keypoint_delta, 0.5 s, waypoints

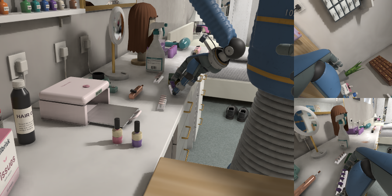R 134 382 1181, -64 76 -2, -2 0 100, 73, tips 27 7 198, 26 142 200, 11 70 120, -18 65 106. L 318 118 578, -97 -1 25, 25 1 97, 154, tips 26 17 196, 37 -167 199, 7 -168 200, -22 -169 194. Camera 1169, 1 35 93, 100 -2 0

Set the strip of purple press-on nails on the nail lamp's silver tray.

R500500500500500514500500486t499511500i500492500m500500495r500500496 L500500500500500501500500501
